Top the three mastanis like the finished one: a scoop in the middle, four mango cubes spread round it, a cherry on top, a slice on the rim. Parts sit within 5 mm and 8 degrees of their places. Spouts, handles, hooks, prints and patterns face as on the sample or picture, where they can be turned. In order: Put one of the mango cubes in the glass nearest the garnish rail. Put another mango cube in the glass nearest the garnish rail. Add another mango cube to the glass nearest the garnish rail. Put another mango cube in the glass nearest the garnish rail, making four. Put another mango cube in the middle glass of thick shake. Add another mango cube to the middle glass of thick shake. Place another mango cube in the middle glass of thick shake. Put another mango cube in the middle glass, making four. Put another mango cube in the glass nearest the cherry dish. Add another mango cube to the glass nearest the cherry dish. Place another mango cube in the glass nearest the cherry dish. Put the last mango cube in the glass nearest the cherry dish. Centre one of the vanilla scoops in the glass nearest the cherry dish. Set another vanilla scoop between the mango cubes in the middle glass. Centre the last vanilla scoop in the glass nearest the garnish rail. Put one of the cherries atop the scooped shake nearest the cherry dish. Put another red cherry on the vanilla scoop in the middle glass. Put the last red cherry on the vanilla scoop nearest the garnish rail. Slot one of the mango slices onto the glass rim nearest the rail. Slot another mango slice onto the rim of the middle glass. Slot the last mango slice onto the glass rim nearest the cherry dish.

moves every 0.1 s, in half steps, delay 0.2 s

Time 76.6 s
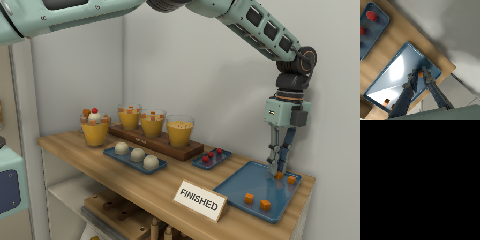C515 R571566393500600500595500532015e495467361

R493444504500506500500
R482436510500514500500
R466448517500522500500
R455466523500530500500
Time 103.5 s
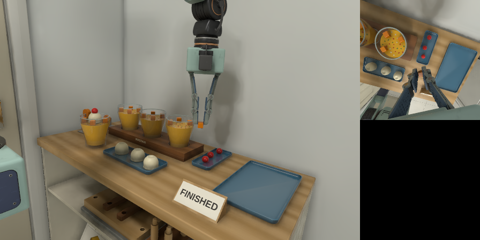C515 R516536408501600500600499493015e454424362

R462496561500482500500
R477500537501490501500
R490500516501496501500
R496500504
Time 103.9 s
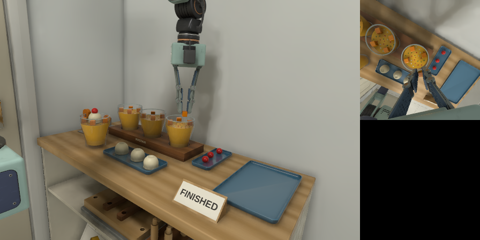C515 R506534424501600500600499510015e451426367

hold
hold
R501514499
R501530499
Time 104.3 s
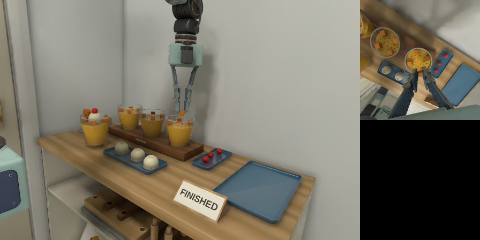C515 R504534426500600500599500512015e451426368

R501536501
R501534501
R500528500
R500522500
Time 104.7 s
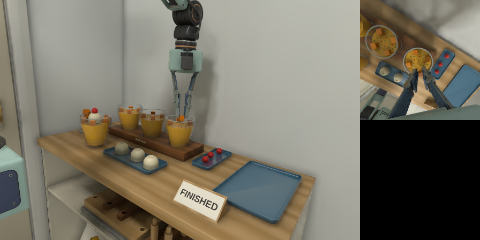C515 R505539426500600500599500512015e452428369

R500514500
R500506500500500500505
hold
hold
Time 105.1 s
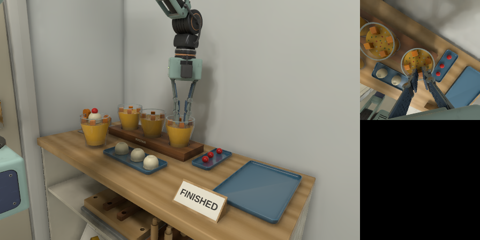C515 R505544427500600500599500512015e453429371

hold
hold
hold
hold
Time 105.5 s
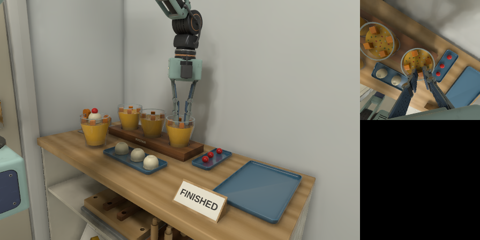C515 R505544426500600500599500512020e453429371

hold
R500486500
R499468499500500500534
R499452496
R494446489500502500500
